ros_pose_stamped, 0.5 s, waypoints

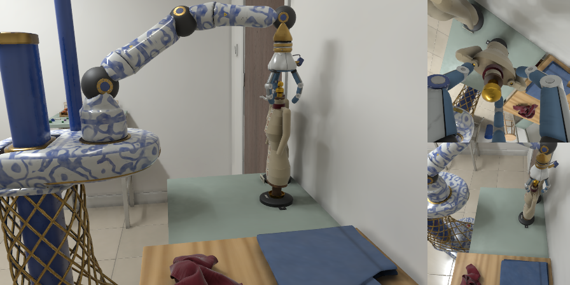R 636 -11 371, 0 1 -100, 1 -100 -1, 80, tips 0 -58 147, 38 22 147, -37 22 147. Base. Camera 260 -1120 533, 13 96 -26, 99 -14 -2
pose: {position: {x: 0.6363, y: -0.0105, z: 0.3714}, orientation: {x: -1.000, y: -0.006, z: 0.000, w: 0.005}}
gripper: {position: 0.0800}
thumb: {thumb_x: 0.0000, thumb_y: -0.0577, thumb_z: 0.1470}
index: {index_x: 0.0376, index_y: 0.0216, index_z: 0.1469}
middle: {middle_x: -0.0371, middle_y: 0.0217, middle_z: 0.1470}
base: {forward: 0.0000, left: 0.0000, turn_left: 0.000}

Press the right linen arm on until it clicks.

pose: {position: {x: 0.6357, y: -0.0151, z: 0.3633}, orientation: {x: -1.000, y: -0.005, z: 0.000, w: 0.004}}
gripper: {position: 0.0802}
thumb: {thumb_x: 0.0000, thumb_y: -0.0577, thumb_z: 0.1469}
index: {index_x: 0.0374, index_y: 0.0217, index_z: 0.1465}
middle: {middle_x: -0.0370, middle_y: 0.0216, middle_z: 0.1470}
base: {forward: 0.0000, left: 0.0001, turn_left: 0.000}
